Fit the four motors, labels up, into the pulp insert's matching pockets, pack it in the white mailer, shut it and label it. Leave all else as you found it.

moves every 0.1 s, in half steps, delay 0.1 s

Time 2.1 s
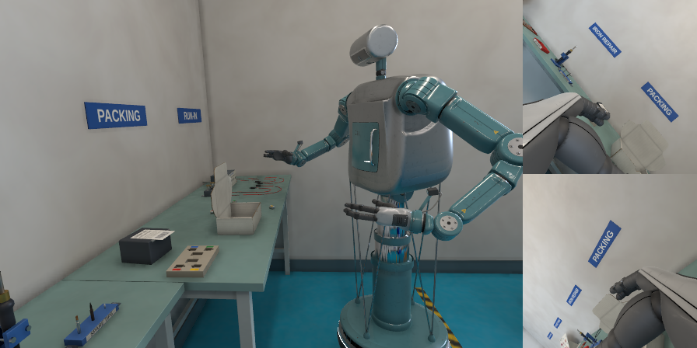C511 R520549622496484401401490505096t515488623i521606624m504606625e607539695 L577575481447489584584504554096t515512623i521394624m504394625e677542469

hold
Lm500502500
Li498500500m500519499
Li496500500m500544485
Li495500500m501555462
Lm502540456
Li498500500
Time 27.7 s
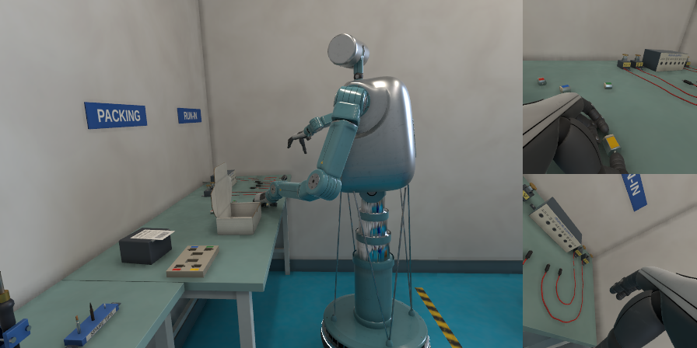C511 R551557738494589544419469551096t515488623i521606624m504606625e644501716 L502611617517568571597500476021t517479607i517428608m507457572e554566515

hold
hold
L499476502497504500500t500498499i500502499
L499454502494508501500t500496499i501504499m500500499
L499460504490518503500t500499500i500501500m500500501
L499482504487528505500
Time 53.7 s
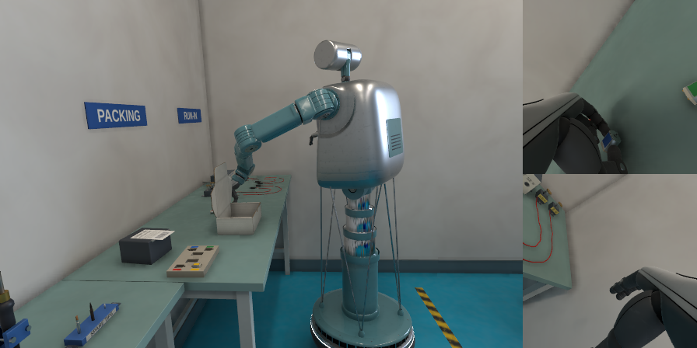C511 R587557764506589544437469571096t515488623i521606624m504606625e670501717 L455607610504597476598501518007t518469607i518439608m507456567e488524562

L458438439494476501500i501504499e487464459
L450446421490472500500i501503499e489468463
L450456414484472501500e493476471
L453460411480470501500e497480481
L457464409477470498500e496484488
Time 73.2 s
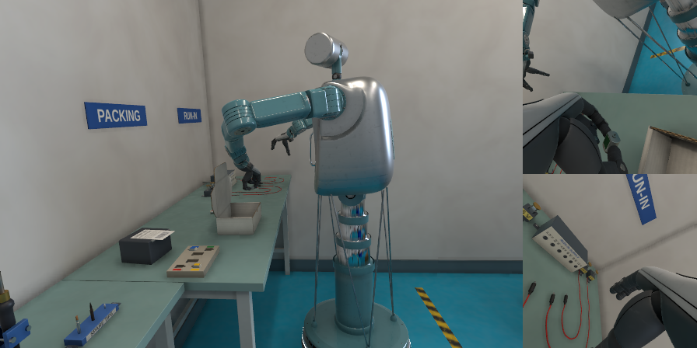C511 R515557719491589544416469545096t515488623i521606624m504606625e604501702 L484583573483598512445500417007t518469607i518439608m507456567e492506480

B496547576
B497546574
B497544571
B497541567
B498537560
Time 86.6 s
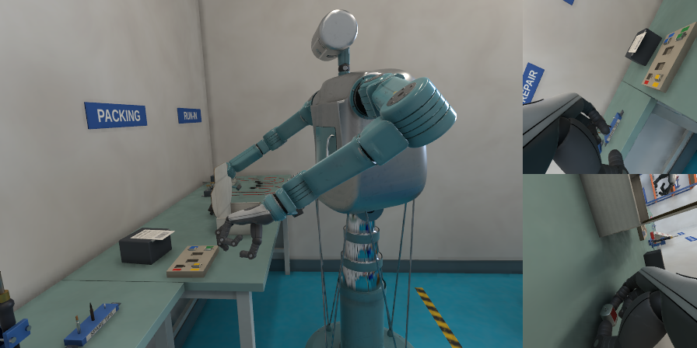C511 R438612600453588498503500400008t517530606i518562608m506544574e517532629 L486584421463589474592531475016t517475606i517432608m507457574e575509390

Rt500501499i500498499m500500499
Rt501504498i501496498m500500497
Rt501505498
Ri501495498m500500497
Rm500500497
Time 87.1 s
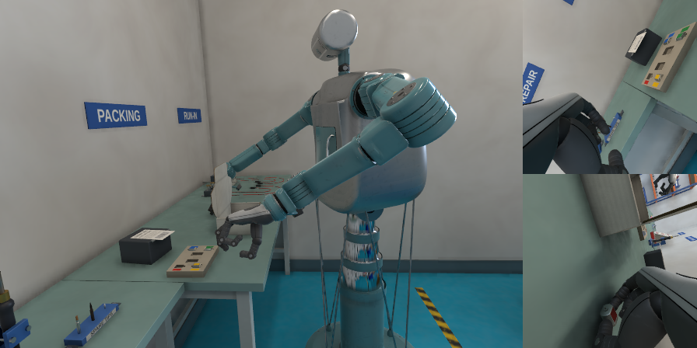C511 R438612600453588499503500400006t517531606i518561607m506544571e517532629 L485584421463589474592531475016t517475606i517432608m507457574e575509390

R500496500t501504498m500500497
R500470500t501504498i501494498m500500497
R502440501498500499500i501495498m500500497e508458535
R510414507495500497500t499501499i500497499m500500497e514442546
R518402513493502495500
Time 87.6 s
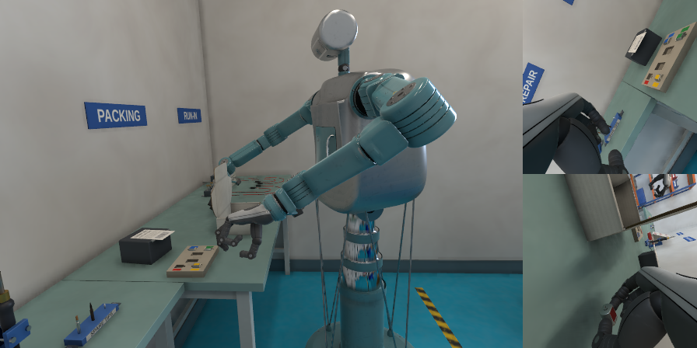C511 R439601600454589498503499400006t518532606i518561608m506544566e519524636 L485584421463589474592531475016t517475606i517432608m507457574e575509390

R531398519489502495500
R542404520486500492500i501496498
R553410518481500492500t500502499i501495498
R562414509479502492500t500503499m500501499
R568420494477500494500i501494498m500501498
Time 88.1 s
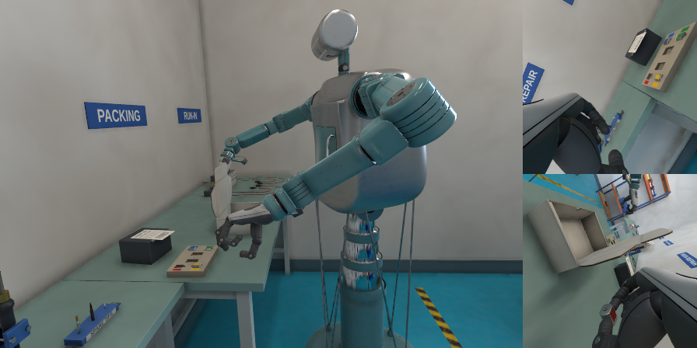C511 R452576604459590486501485401006t518532606i518561608m506544565e532510650 L485584421463589474592531475016t517475606i517432608m507457574e575509390

R570428476477500494500t500504498i501494497
R567440454480500493500
R560452435482500495500
R552464419486500495500
R544472409490500493500
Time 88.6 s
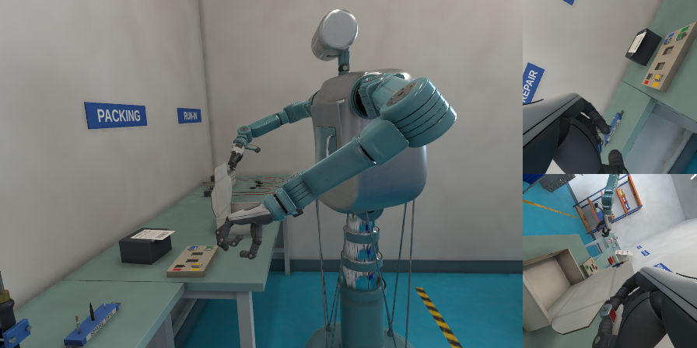C511 R469561590463589472499469405006t518532606i518561608m506545563e544501655 L486584421463589474592531475016t517475606i517432608m507457574e575509390

R533480401495500494500t500503498i501495498
R526488396501498496500t500501499i501497499
R521496393506498495500m500500501e451522480
R515500391510500492500m500499502
R511504390515502493500m500499503
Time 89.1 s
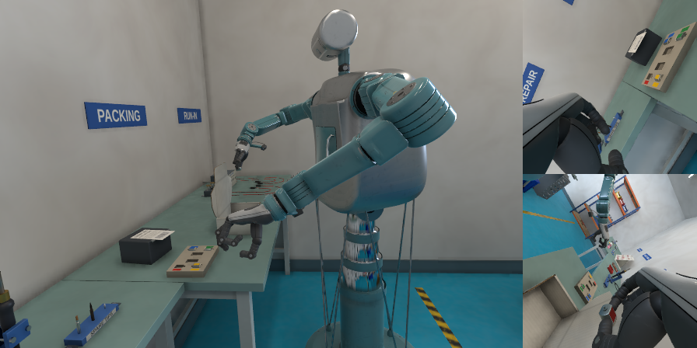C511 R475558565468591473498471404006t518531606i518561608m506545564e538505653 L486584421463589474592531475016t517475606i517432608m507457574e575509390

R508512391517502493500t500502499i500496498m500500501
R505516391519502494500
R501524394521502495500t500503498i501495497m500501498
R497534396521502495500t500504498
R497542400519502494500i501494497m500500498
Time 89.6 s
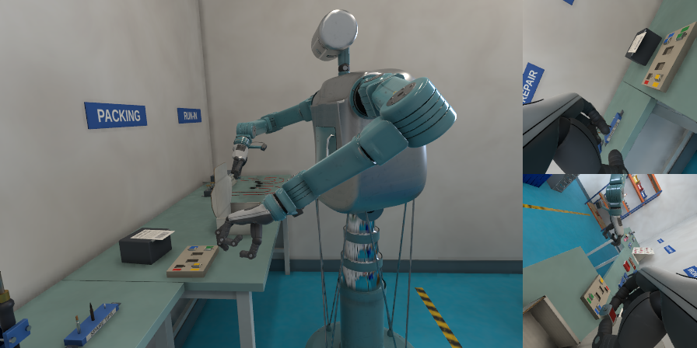C511 R477564534474596491496490401006t518532606i518561608m506545564e509515630 L485584421463589474592531475016t517475606i517432608m507457574e575509390

R497556410516502494500
R496570422512502494500
R498574447506502495500
R498566472502502497500
R500540490e499514484
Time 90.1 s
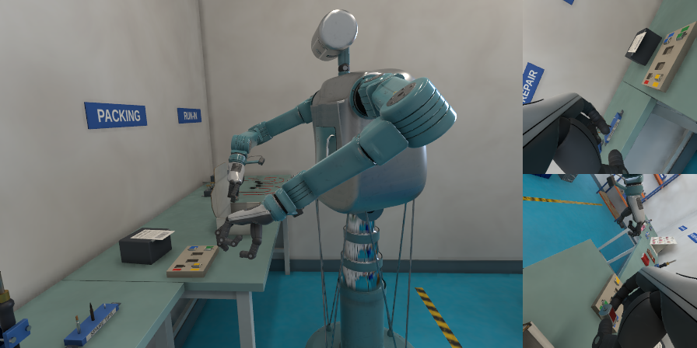C511 R476581517479598501494500400006t518532606i518561608m506545563e500526610 L485584421463589474592531475016t517475606i517432608m507457574e575509390

R501514498500500500500i501495498
Rt500501499i501497499
Rt499501499m500500502
R500500500
Rm500500503
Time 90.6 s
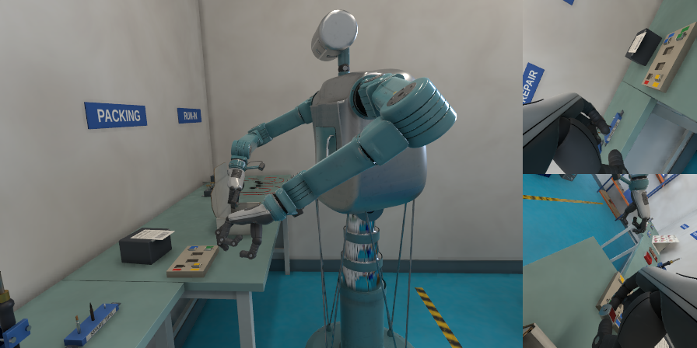C511 R476583516479598501494500400006t518531607i519561608m506545564e500525609 L485584421463589474592531475016t517475606i517432608m507457574e575509390

Rt500501499 B501503500
B504514499
B508529498
B512542497
B515550497
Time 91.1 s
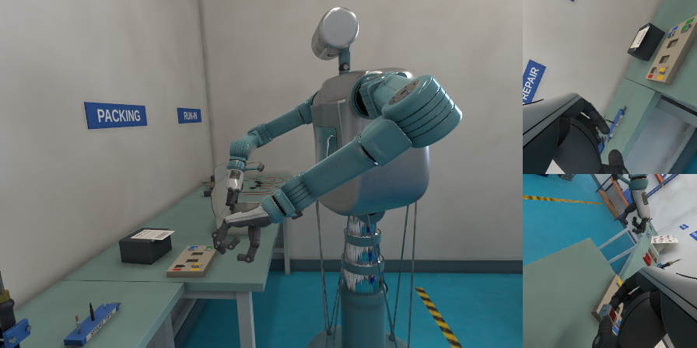C511 R475583508479598501493500400006t518531607i519561608m506545566e500526603 L484584413463589474592531474016t517475606i517432608m507457574e573509383

B516552496
B515549496
B512541497
B508529498
B504515499
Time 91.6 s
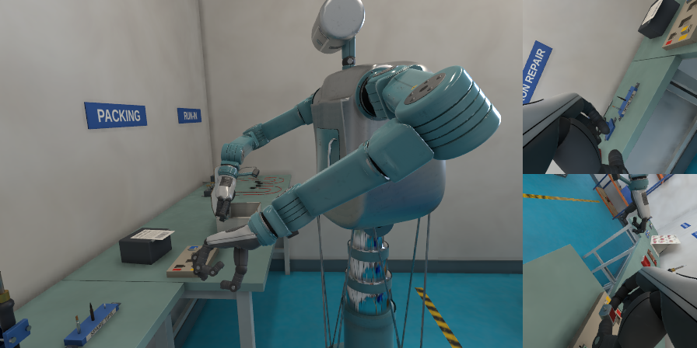C511 R471583480479598502492500400006t518531607i519561608m506545566e497525574 L479585385463589475591531473016t517475606i517432608m507457574e568509353

hold
hold
hold
hold
hold
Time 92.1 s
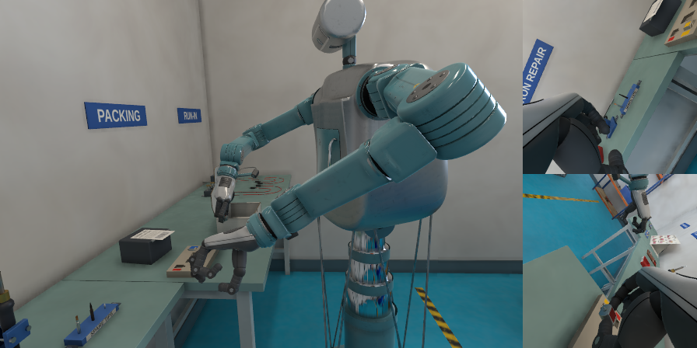C511 R471583480479598502492500400006t518531607i519561608m506545566e497525573 L479584385462589475591531473016t517475606i517432608m507457574e567509352

hold
R497502498
R482508487
R465516473497500500500
R445524459
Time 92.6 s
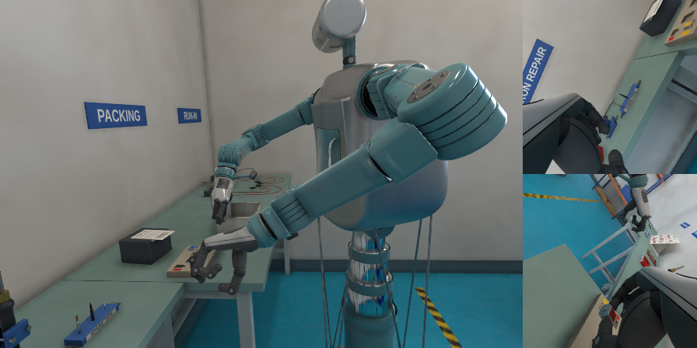C511 R467585477479598501492499400006t518531607i519561608m506545566e496526570 L479584385462589475591531473016t517475606i517432608m507457574e567509352

R432526450496500499500
R427526447
R427526447499500502500t500502499i500496498
R429532448500500503500m500500499
R433538453503500502500t500503498i500495497m500500498
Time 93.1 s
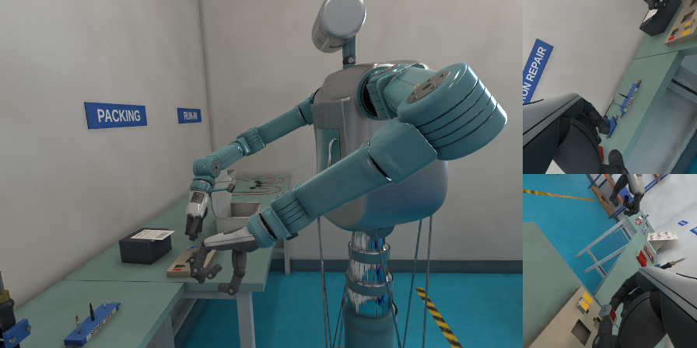C511 R450591465480598499492498400006t518531607i518561608m506545566e493528554 L479584385463589475591531473016t517475606i517432608m507457574e567509352

R448542463t500504498i501495497m500500497
R464542478503502502500i501494497
R481528492502502501500t500504498
hold
R500502500t500503498i501495498
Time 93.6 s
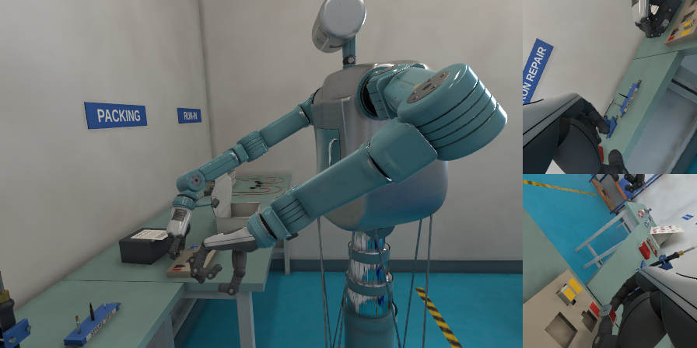C511 R440600459480598502491500400006t518532607i518561607m506545563e495531533 L479584385462589475591531473016t517475606i517432608m507457574e567509352

Rt500501499i501497499
R500502500m500500501
R498514499503498502500m500500502
R497526498505498503500m500500503
R498530499
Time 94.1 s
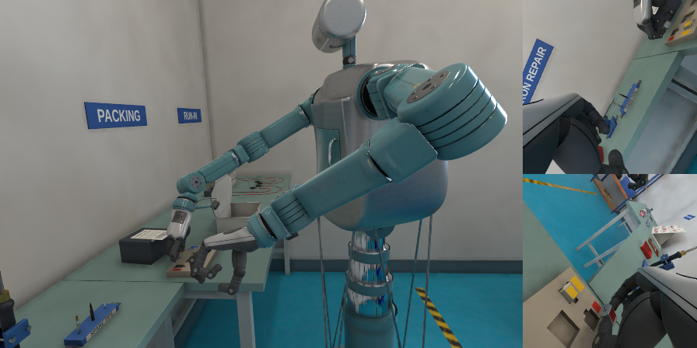C511 R440603459478598503492501400006t518531607i519561608m506545565e495532531 L479584385462589475591531473016t517475606i517432608m507457574e567509352

R498526499
R500520500
R501514498
R500508500
hold
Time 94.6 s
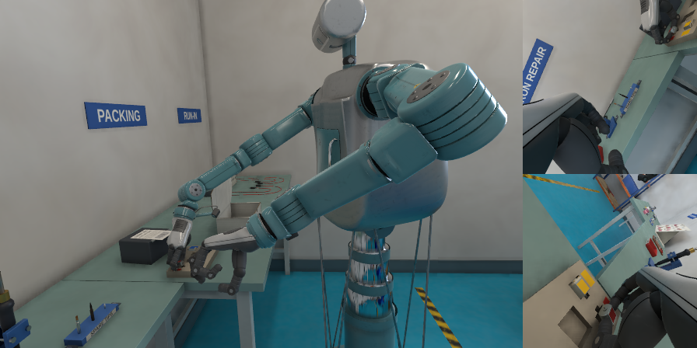C511 R440608458478597503492502400006t518531607i519561608m506545566e498534526 L479584385462589475591531473016t517475606i517432608m507457574e567509352

R497502500
R494502501
R494502501500500503500i500497499
R496500502501500506500t500502499
R498500503502500514500t500503498i500496498m500500499
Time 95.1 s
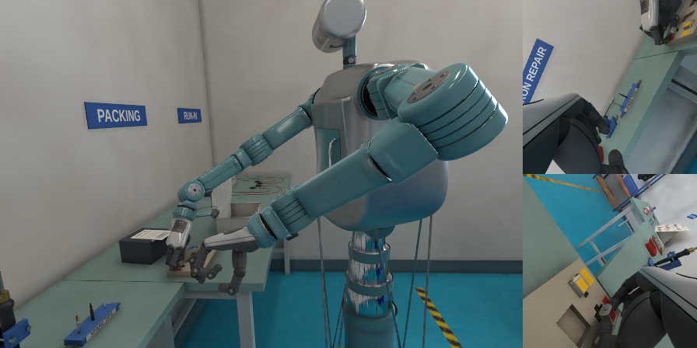C511 R439608458476597503492502400006t518531607i518561608m506545566e498534526 L479584385462589475591531473016t517475606i517432608m507457574e567509352

R499502502503500524500i501495498m500500498
R503502500502500528500i501496498e490498539
R506502499502500526500i501495498m500500498
R503502500500500514500t499504498
R503504500499500504500i501494498
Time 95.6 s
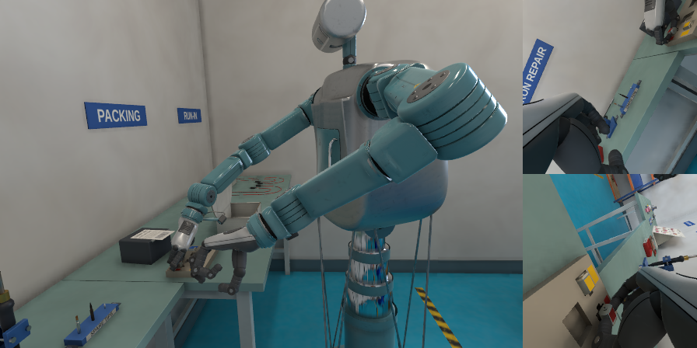C511 R438608459457590505492502400006t518532606i518561607m506545564e496534533 L479584385462589475591531473016t517475606i517432608m507457574e567509352

Rm500500499
hold
Rt500503498i501496498
Rt500501499i500499499
R500502500t500499500i500501500m500500501
Rt500498500i500501500
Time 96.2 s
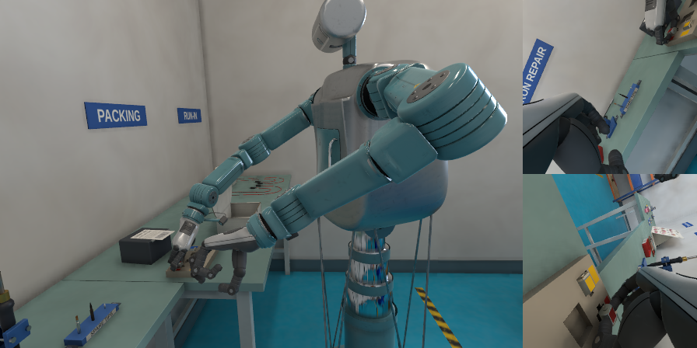C511 R438608459456590505492502400006t518532606i518561607m507545563e496534534 L479584385462589475591531473016t517475606i517432608m507457574e567509352

Rt500497500i500502500
Rt500497500i500503500
R500502500t499494501i499507501m500500501
Rt499494501i499507501m500499505
Ri498507501m500500506
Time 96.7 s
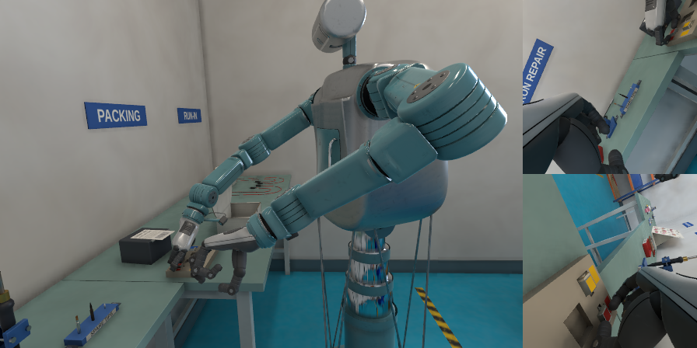C511 R438608459457590505492502400012t518527606i518564607m506545564e496534534 L479584385462589475591531473016t517475606i517432608m507457574e567509352

Rm500500506
Rt500499500i499504501m500500505
Rt500501500i500501501m500499505
Rt500503499i500499500m500499503
Rt500505498i500496499m500500499
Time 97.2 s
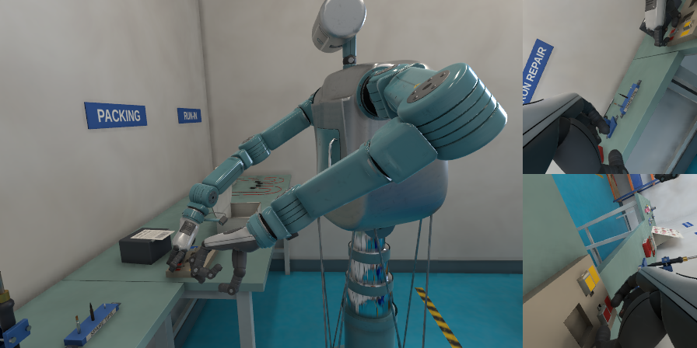C511 R439608458457590505492502400018t517524607i517570607m506543574e496534534 L479584385462589475591531473016t517475606i517432608m507457574e567509352

Rt501506498i501494499m500500497
Ri501495499m500500497
Rt500498501i500502501m500500502
Ri499504502
Ri499505502
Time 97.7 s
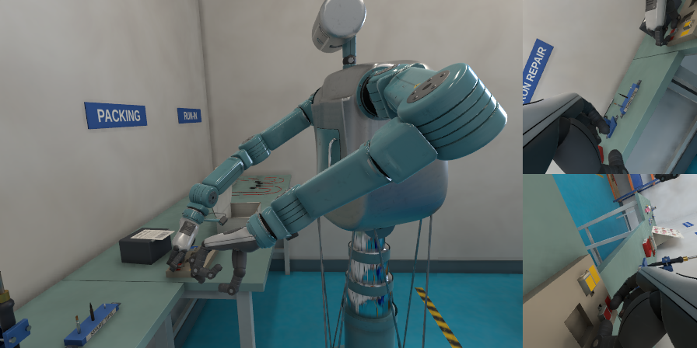C511 R438608459457590505492502400011t517528606i518566606m507543573e496534534 L479584385462589475591531473016t517475606i517432608m507457574e567509352

Ri499504502
Ri499504502
R500498500
R500476500500500497500
R500454503499500494500
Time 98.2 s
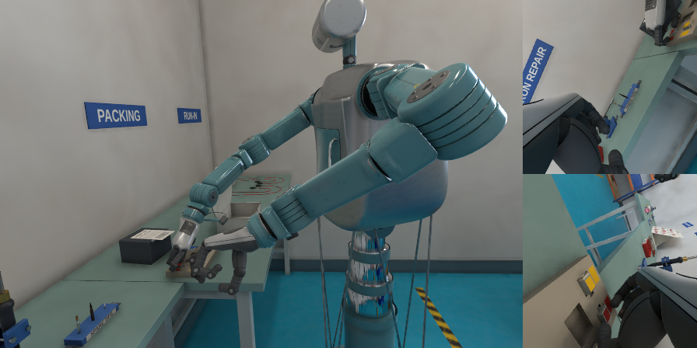C511 R439606459457590505492502400016t517526606i517570609m506543574e496534535 L479584385462589475591531473016t517475606i517432608m507457574e567509352

R507444515497500483500i500499499
R514450529496502471500i500498499
R523462540495502465500
R530472548495500465500i500499500
R532478549495500465500
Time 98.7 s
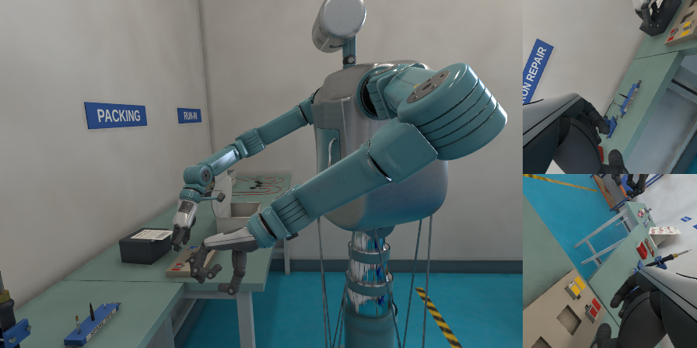C511 R444595467480598502491500400016t517526606i517569608m506543574e492528547 L479584385462589475591531473016t517475606i517432608m507457574e567509352

R526482543495500469500
R516490523498500482500
R506496509
hold
hold
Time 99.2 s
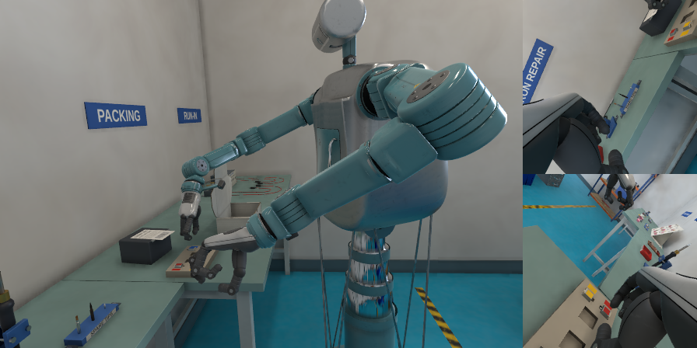C511 R449592472494600500491499400016t517526606i517569608m506543574e492528552 L479584385462589475591531473016t517475606i517432608m507457574e567509352

R500502500
Rt500497504i500503505m499500504
Rt501488514i501515515m499504522
Rt501478517i503528516m498527543
Rt497469512i505530509m500552544
Rt499475504i506520502m499551527
Rt499485499m502533507
